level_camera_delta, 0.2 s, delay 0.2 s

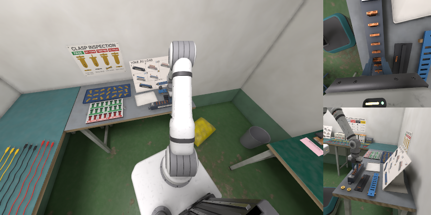R 76 694 662, 0 100 0, -21 0 98, 25. Camera 766, 0 77 64, 100 0 0

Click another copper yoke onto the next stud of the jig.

R500503500500500500494
